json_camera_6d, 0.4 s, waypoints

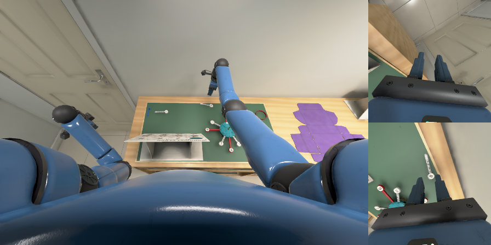R 190 -223 892, -10 45 89, 28 -85 45, 28. L -522 17 699, -23 22 95, -74 -67 -3, 28. Base. Head 0 62. Camera 847, 0 -47 -88
{"right": {"position": [0.190, -0.223, 0.892], "rotation": [-0.956, -0.291, 0.043, 0.278, -0.846, 0.454], "gripper": 0.028}, "left": {"position": [-0.522, 0.017, 0.699], "rotation": [-0.627, 0.711, -0.319, -0.744, -0.668, -0.027], "gripper": 0.028}, "base": [0.000, 0.000, 0.000], "head": [0.000, 1.079]}

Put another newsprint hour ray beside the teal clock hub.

{"right": {"position": [0.189, -0.169, 0.984], "rotation": [-0.967, -0.251, 0.050, 0.246, -0.853, 0.460], "gripper": 0.028}, "left": {"position": [-0.522, 0.059, 0.778], "rotation": [-0.627, 0.711, -0.319, -0.744, -0.668, -0.028], "gripper": 0.028}, "base": [0.000, 0.000, 0.000], "head": [0.000, 1.078]}
